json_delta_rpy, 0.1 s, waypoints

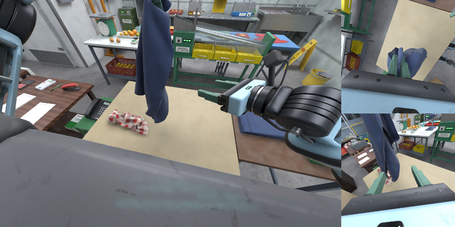R 399 -41 415, 61 72 -33, 77 -64 0, 71. L 517 148 584, 40 -13 -91, -91 -19 -37, 7. Base. Camera 88 17 637, 63 14 -77, 22 -98 0

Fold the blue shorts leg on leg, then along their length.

{"right": {"position": {"x": 0.0, "y": -0.4, "z": 0.5}, "rotation": {"roll": 0.0, "pitch": -0.2, "yaw": -0.1}}, "left": {"position": {"x": 0.2, "y": 0.0, "z": 0.0}, "rotation": {"roll": 0.1, "pitch": 0.0, "yaw": 0.0}, "grip": 0.04}, "base": {"forward": 0.2, "left": 0.1, "turn_left": 0.0}}
